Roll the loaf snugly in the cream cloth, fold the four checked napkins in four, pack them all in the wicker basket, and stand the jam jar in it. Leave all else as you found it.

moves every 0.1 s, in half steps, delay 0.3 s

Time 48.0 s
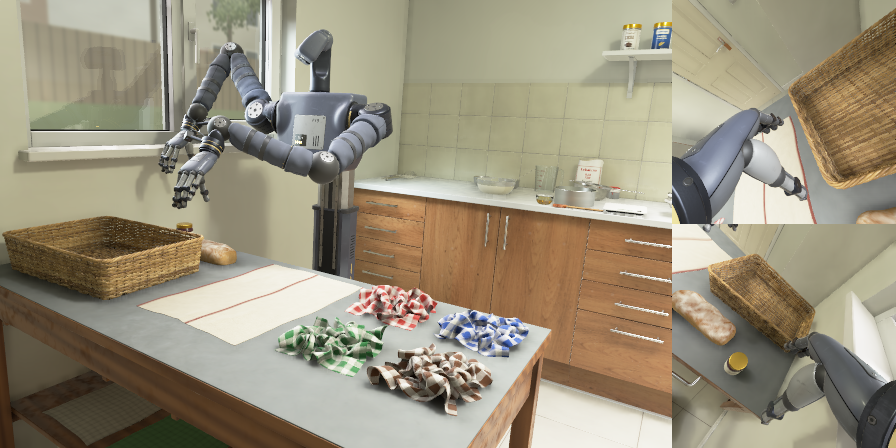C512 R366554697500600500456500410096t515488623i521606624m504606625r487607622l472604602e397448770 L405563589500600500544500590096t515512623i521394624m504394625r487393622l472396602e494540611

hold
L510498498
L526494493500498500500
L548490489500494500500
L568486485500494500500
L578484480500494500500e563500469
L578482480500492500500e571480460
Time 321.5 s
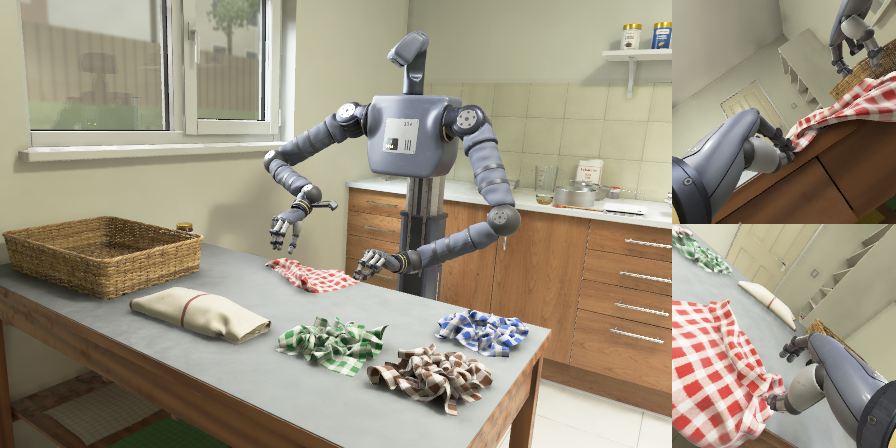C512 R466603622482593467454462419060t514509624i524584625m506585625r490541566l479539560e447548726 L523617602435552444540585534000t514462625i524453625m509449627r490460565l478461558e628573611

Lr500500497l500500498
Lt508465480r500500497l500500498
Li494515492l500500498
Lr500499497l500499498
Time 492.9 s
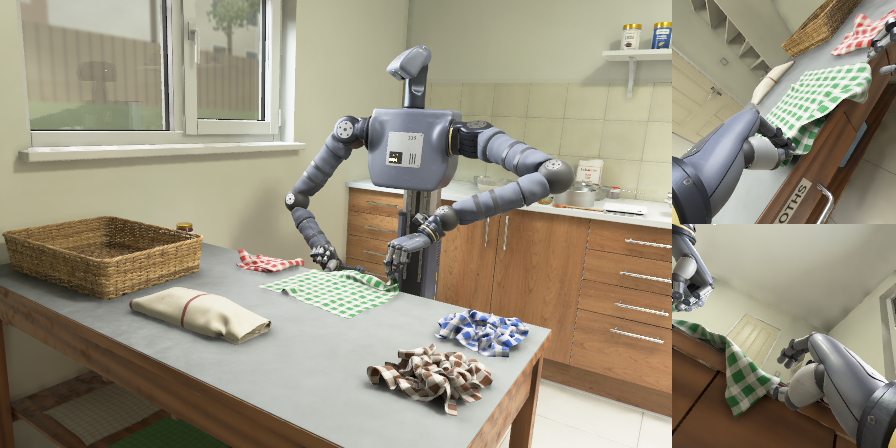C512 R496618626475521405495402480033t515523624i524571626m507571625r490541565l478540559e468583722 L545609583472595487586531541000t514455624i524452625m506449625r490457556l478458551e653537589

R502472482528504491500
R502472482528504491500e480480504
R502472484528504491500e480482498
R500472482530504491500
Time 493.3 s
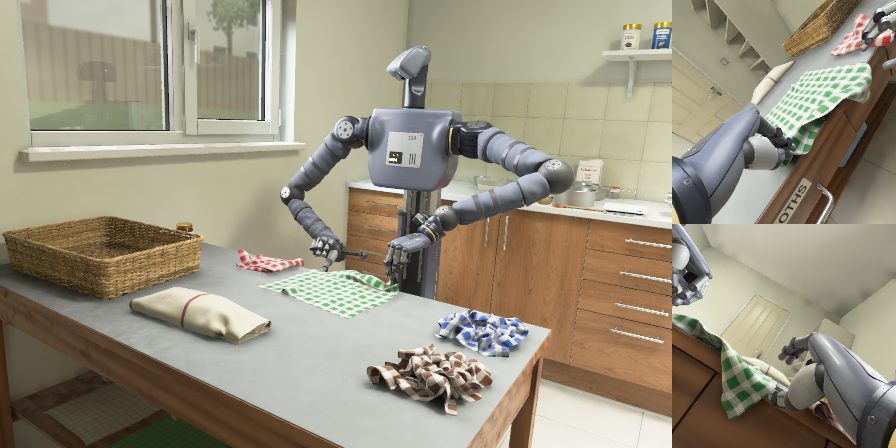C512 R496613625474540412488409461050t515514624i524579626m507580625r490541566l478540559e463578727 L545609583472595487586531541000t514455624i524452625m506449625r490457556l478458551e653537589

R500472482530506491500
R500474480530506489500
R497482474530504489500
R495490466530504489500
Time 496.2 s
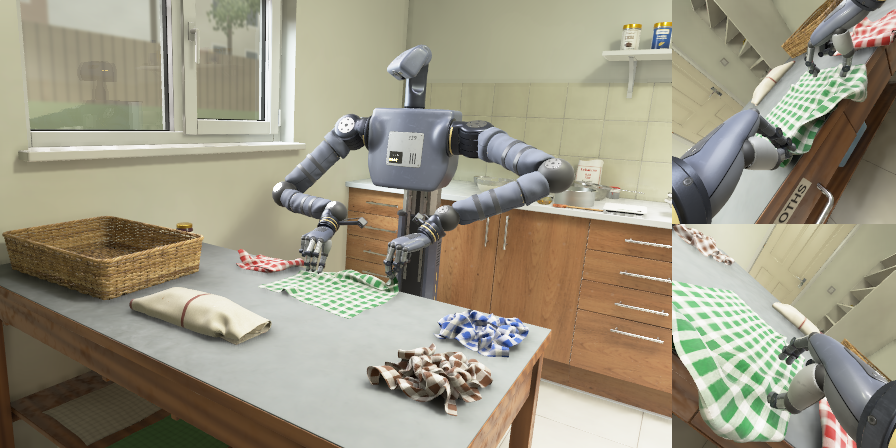C512 R491612600485592463464460416052t515512624i524579626m507580625r490541566l478540559e458574704 L545608583472595487586531541000t514455624i524452625m506449625r490457556l478458551e652536588

R488508480t499505500
R490508484
R492506490
hold
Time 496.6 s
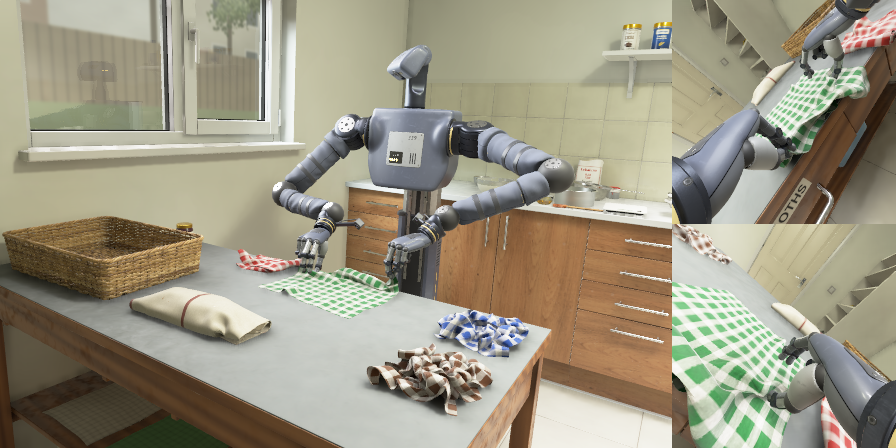C512 R489612596485592463464460416051t516513624i524579626m507580625r490541566l478540559e458574701 L545608583472595487586531541000t514455624i524452625m506449625r490457556l478458551e652536588

hold
hold
hold
hold
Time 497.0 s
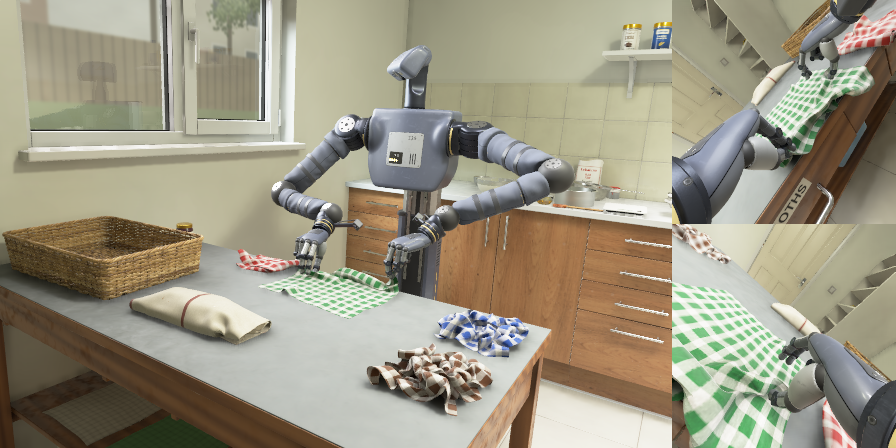C512 R488612594485592463464460416049t515515624i524579626m507580625r490541566l478540559e458573700 L545608583472595487586531541000t514455624i524452625m506449625r490457556l478458551e652536588

R494506496
R492506492t499501501
R490506486
R486508484
R484510482
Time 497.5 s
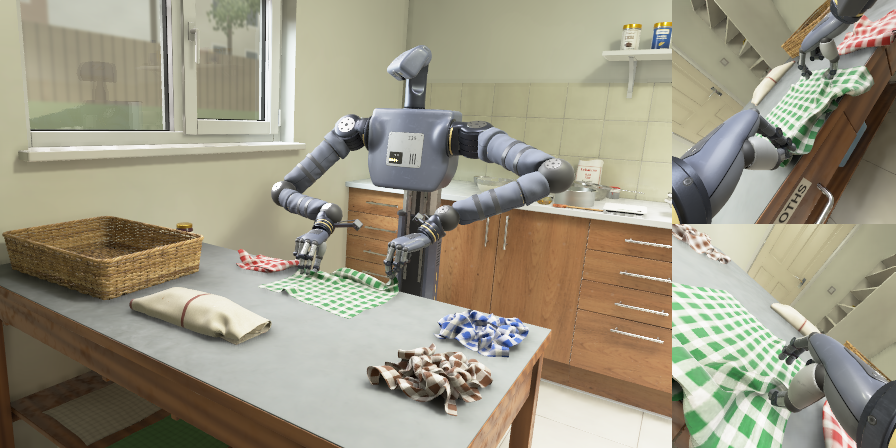C512 R488612594485591463464460416049t515516624i524579626m507580625r490541566l478540559e458573700 L545608583472595487586531541000t514455624i524452625m506449625r490457556l478458551e652536588

R484510482498500502500
R486512484t499505499
R488512488
hold
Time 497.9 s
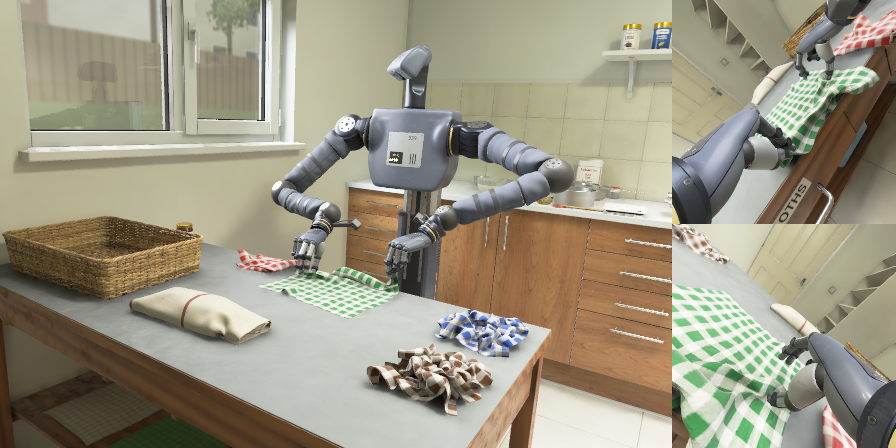C512 R487612592485592463464460416052t515512625i524579626m507580625r490541566l478540559e458573698 L546608584472595487586531541000t514455624i524452625m506449625r490457556l478458551e652536588

hold
hold
hold
hold
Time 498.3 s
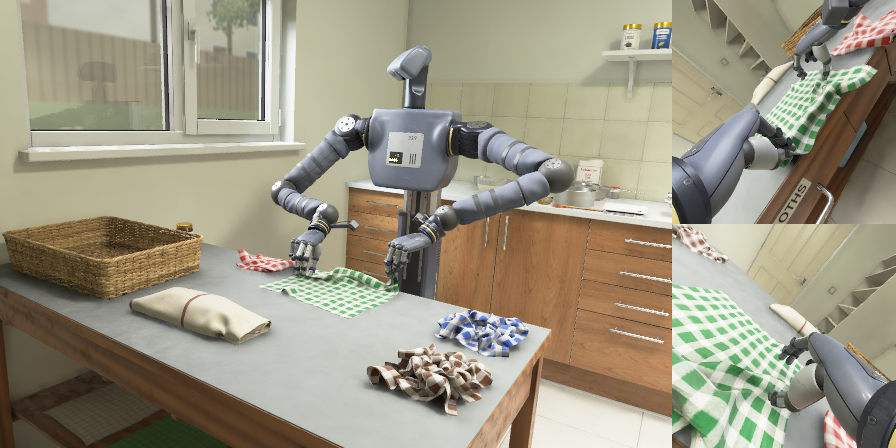C512 R485612590485591463465460416049t515515624i524579626m507580625r490541566l478540559e458573697 L545608583472595487586531541000t514455624i524452625m506449625r490457556l478458551e652536588

R496502498
R494494498t499502500
R496484500t499501500
R500474506498500502500t500499500
R506474518494498504500t500498500
R513480532488496504500
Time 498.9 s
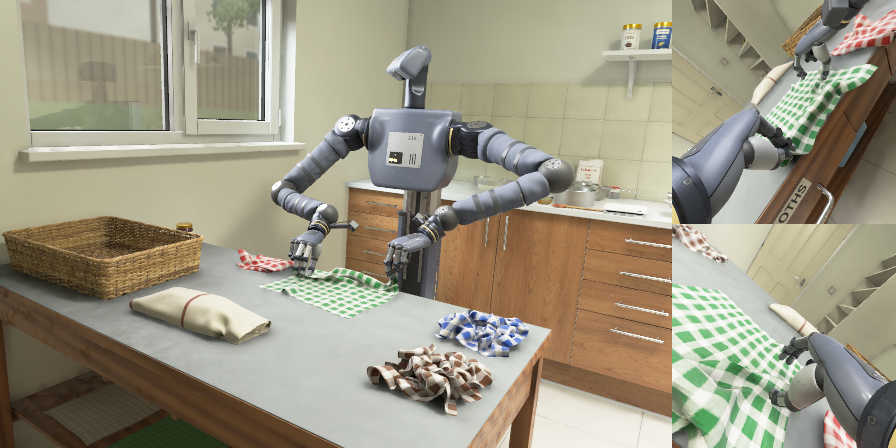C512 R484612589484591462465459416048t515517624i524579626m507580625r490541566l478540559e458573698 L545609583472595487586531541000t514455624i524452625m506449625r490457556l478458551e652536588

R517490552482496506500t501498500e493502552
R523496563476494509500
R528498569474492509500
R528498569474492511500
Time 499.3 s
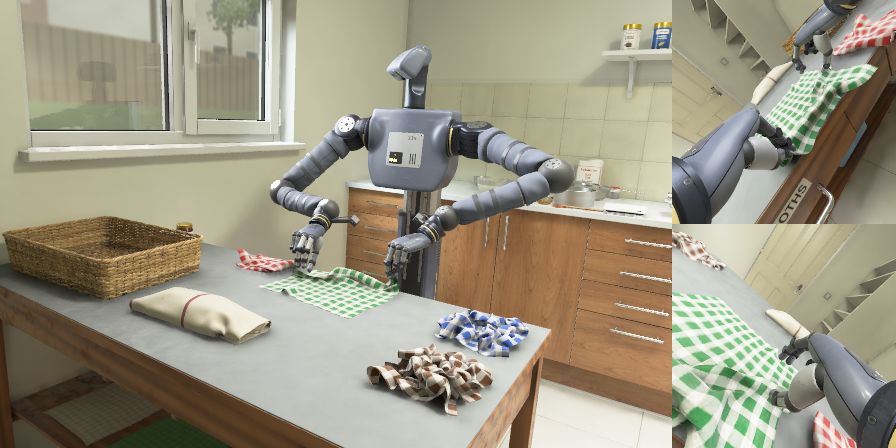C512 R486607593483589458467455417049t514515624i524579626m507580625r490541566l478540559e456572701 L545609583472595487586531541000t514455624i524452625m506449625r490457556l478458551e652536588

R527498567472494511500e507502568
R527500567472494509500
R525508563474494509500
R521520556474494509500
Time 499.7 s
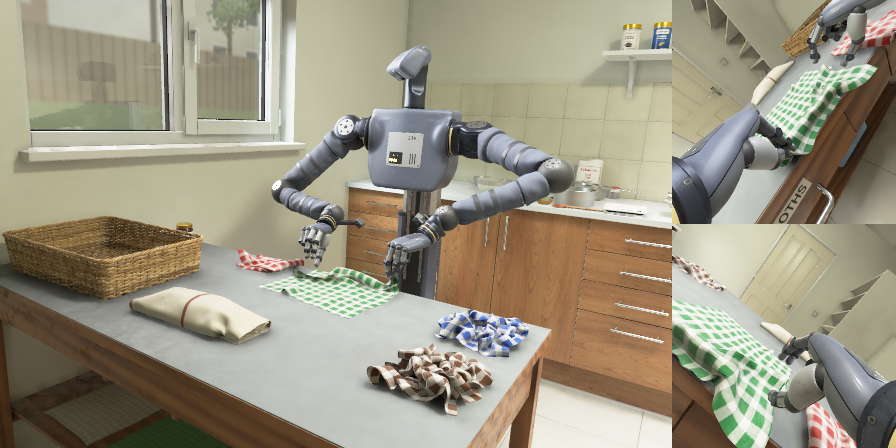C512 R491606607480579442474438426050t515514624i524579626m507580625r490541566l478540559e457574717 L545608583472595487586531541000t514455624i524452625m506449625r490457556l478458551e652536588

R519534548474494509500
R517542542472494509500
R515544530474494507500
R510542518476496507500
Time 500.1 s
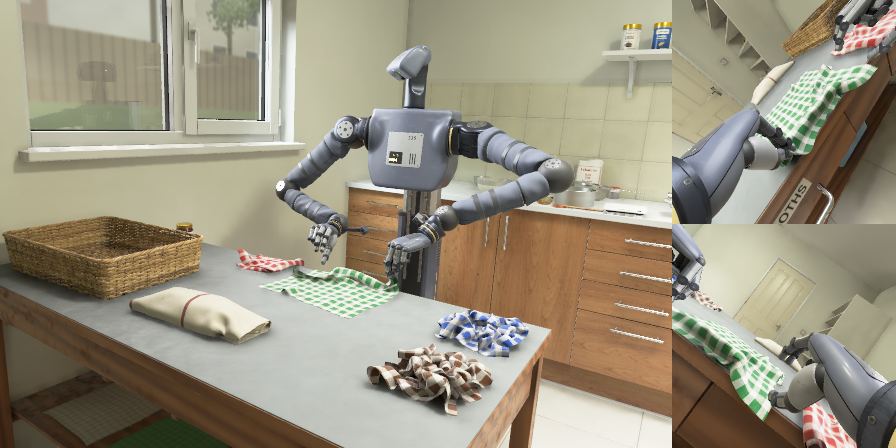C512 R496607620478564427482423438050t515514624i524579626m507580625r490541566l478540559e459574729 L545609583472595487586531541000t514455624i524452625m506449625r490457556l478458551e652536588

R506540506478496506500e518520480
R502538498482496504500e513520476
R498528494486496502500
R500522496490496502500
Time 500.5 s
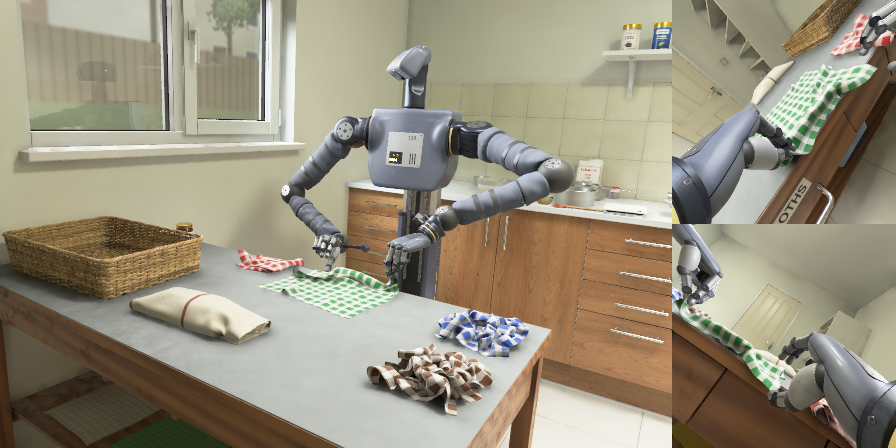C512 R499615626478548415488412454050t515514624i524579626m507580625r490541566l478540559e464578731 L545609583472595487586531541000t514455624i524452625m506449625r490457556l478458551e652536588

hold
R500502498
hold
hold
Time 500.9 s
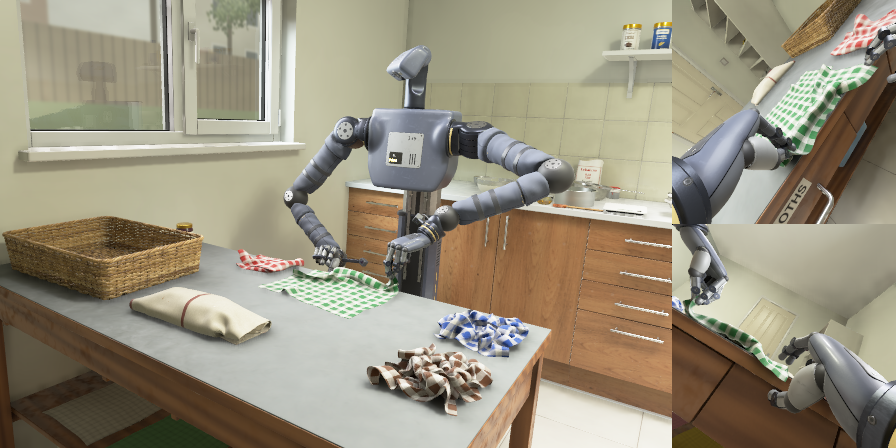C512 R499621625480537409492407464050t515514624i524579626m507580625r490541566l478540559e467581727 L545609583472595487586531541000t514455624i524452625m506449625r490457556l478458551e652536588

R498498496t500501500i500499500
R496498490t500506500i500497500m500497500r500500499
R492496482t500502500i500498500m500498500r500499500
R490494478t500506499i500496499m500496499r500500499l501500500
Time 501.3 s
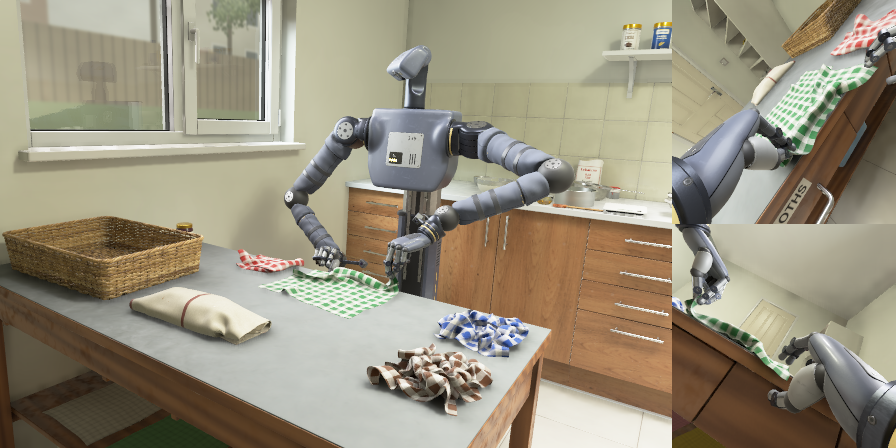C512 R499622625480537409493407464050t515514624i524579626m507580625r490541566l478540559e467581727 L545609583472595487586531541000t514455624i524452625m506449625r490457556l478458551e652536588

R489494476t500499500i500500499m500499500r500500501
R491492476502500498500i500501500
R492490480
R494488488m500501500
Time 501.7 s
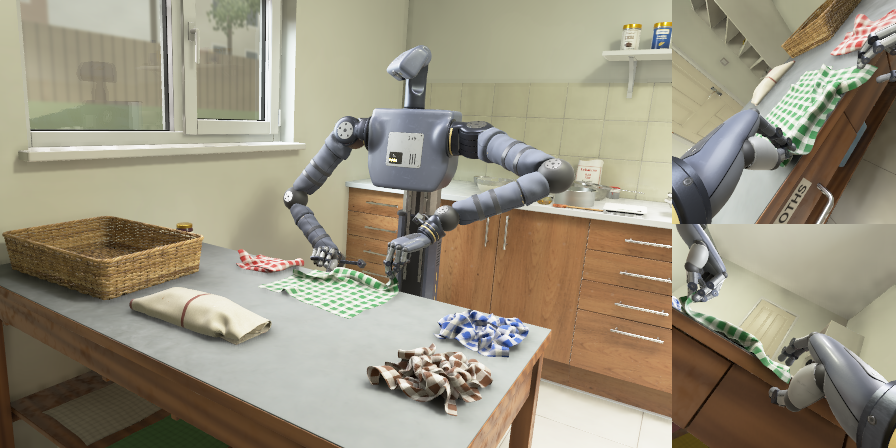C512 R498621622479537409493407464043t515518624i524576625m507577625r490540566l478540559e467581725 L545609583472595487586531541000t514455624i524452625m506449625r490457556l478458551e652536588

R496484494
R500482498
R500480500
R500480500
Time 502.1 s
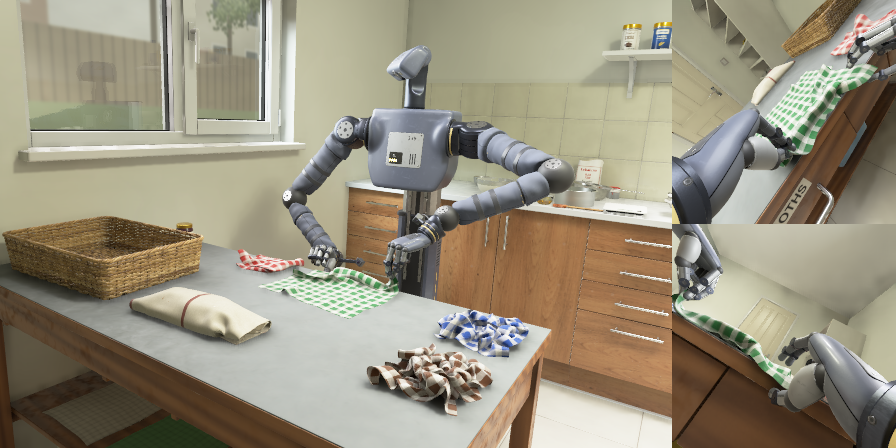C512 R496618617480538410492407463045t515517624i524577625m507577625r490540566l479540559e466581723 L545609583472595487586531541000t514455624i524452625m506449625r490457556l478458551e652536588

R500480500
R500480500
R500484500
R500490500
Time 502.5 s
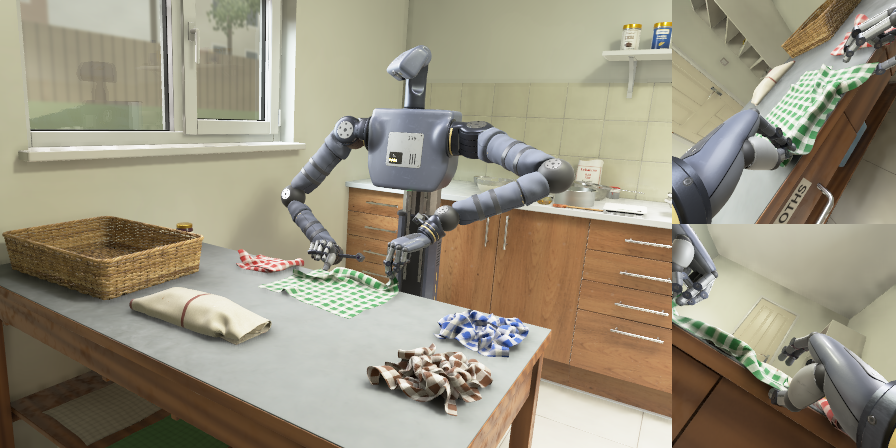C512 R496614617480538410492407463045t515517624i524577625m507578625r490540566l479540559e464580724 L545609583472595487586531541000t514455624i524452625m506449625r490457556l478458551e652536588

R500494500
hold
hold
hold
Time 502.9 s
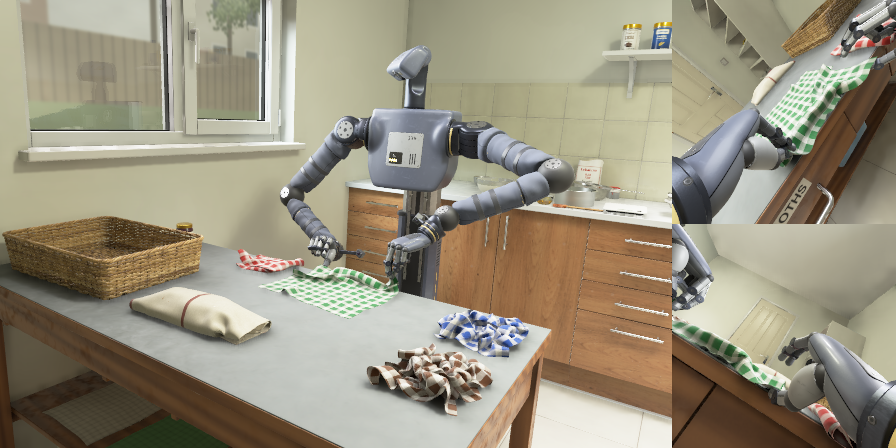C512 R496611617480538410492407463045t515517624i524577625m507578625r490540566l479540559e463579725 L545609583472595487586531541000t514455624i524452625m506449625r490457556l478458551e652536588

Rt500505500i500495500m500495500
hold
Ri500495500m500495500
Rt500504500i500495500m500495500
Rt500504500i500495500m500495500
Rt500504500i500495500m500495500
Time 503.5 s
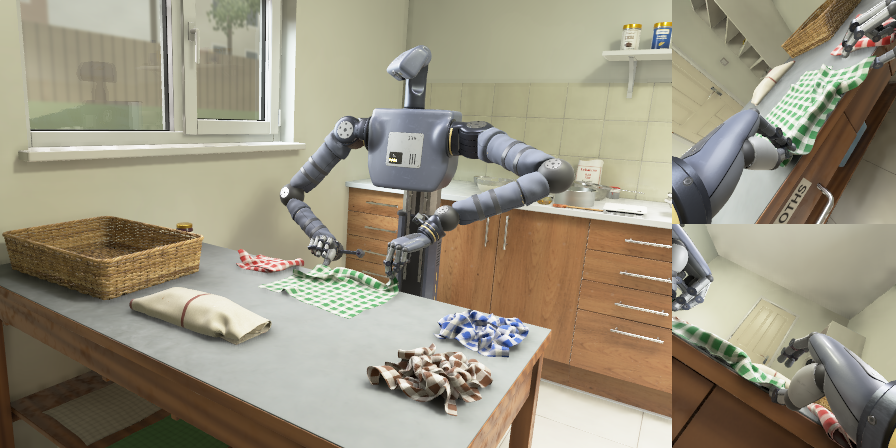C512 R496611617480538410492407463038t515520624i524573625m507573625r490540566l479540559e463579725 L545609583472595487586531541000t514455624i524452625m506449625r490457556l478458551e652536588

Rt500504500i500495500m500495500
Rt500504500i500495500m500495500
Rt499504500i500495500m500495500
Rt499505500i500495500m500495500
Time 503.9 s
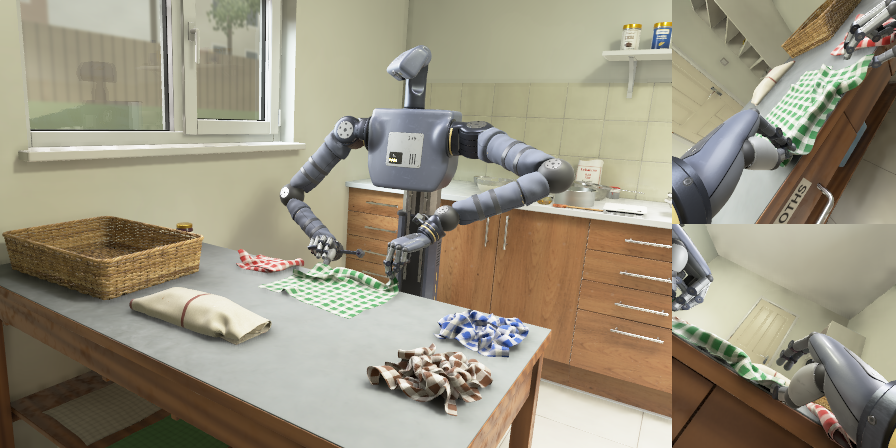C512 R496611617480538410492407463028t515524624i524567625m507567625r490540566l479540559e463579725 L545609583472595487586531541000t514455624i524452625m506449625r490457556l478458551e652536588

Rt500505500i500495500m500495500
Rt500505500i500495500m500495500
Rt500505500i500495500m500495500
Rt500505500i500494500m500495500
